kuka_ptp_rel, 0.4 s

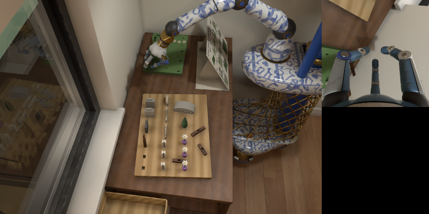R joints -13 48 7 68 -11 34 20, 741 204 206, 50 13 -86, 86 4 51, 31, tips 0 -24 146, 21 12 146, -20 12 146. Torso joints 547. Base. Camera 483 1300 1299, 11 -60 -79, -99 -14 -4

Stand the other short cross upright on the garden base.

PTP_REL {A1 -12.82, A2 2.24, A3 -10.36, A4 -1.06, A5 1.54, A6 -3.75, A7 23.65}
GRIP(31.4)
